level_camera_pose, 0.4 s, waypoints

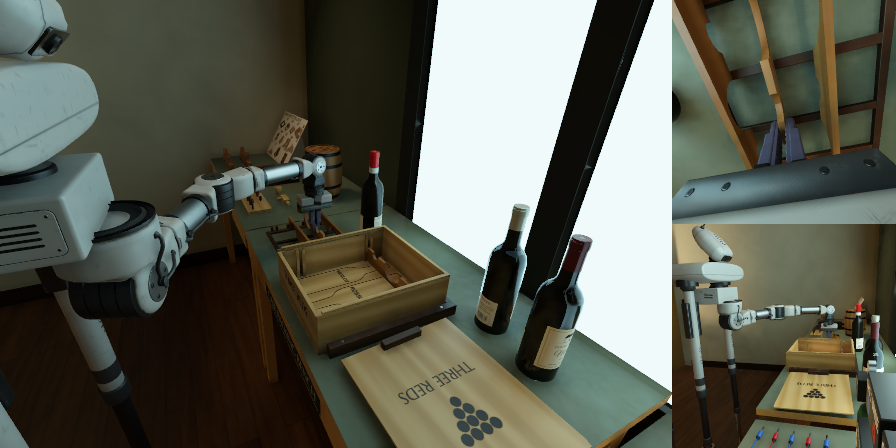R -71 530 1063, 0 100 1, -91 0 -42, 7. Base. Camera 576, 0 44 90, 100 -1 0
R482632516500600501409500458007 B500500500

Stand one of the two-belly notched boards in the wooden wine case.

R482628516500600500409500458000
